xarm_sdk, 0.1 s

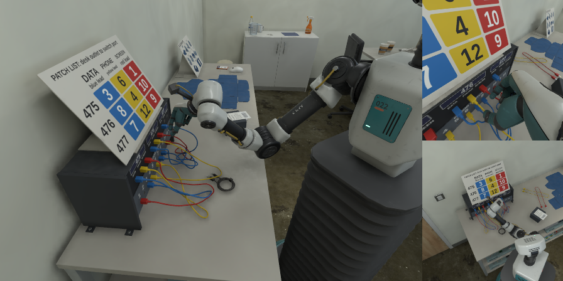R 507 -444 227, 49 -10 -87, -20 -98 0, 13, tips 14 27 124, 15 67 126, 7 43 74, -10 40 66, -21 39 59. Base. Camera 726 240 683, -39 -71 -58, -87 49 0
arm.set_servo_cartesian([506.6, -443.8, 226.5, -179.7, -29.8, -12.0])
arm.set_gripper_position(119)
arm.move_thumb(14.1, 26.8, 124.1)
arm.move_index(15.1, 67.3, 125.7)
arm.move_middle(6.5, 43.3, 74.3)
arm.move_ring(-9.5, 40.1, 65.8)
arm.move_little(-21.1, 38.6, 59.2)
base.move(0.0, 0.0, 0.0)

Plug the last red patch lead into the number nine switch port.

arm.set_servo_cartesian([506.8, -444.0, 226.4, -179.8, -29.3, -10.0])
arm.set_gripper_position(120)
arm.move_thumb(14.2, 26.7, 124.0)
arm.move_index(14.7, 67.6, 125.2)
arm.move_middle(6.4, 43.5, 73.7)
arm.move_ring(-9.6, 40.1, 65.7)
arm.move_little(-21.0, 38.9, 58.8)
base.move(0.1, 0.0, 0.0)
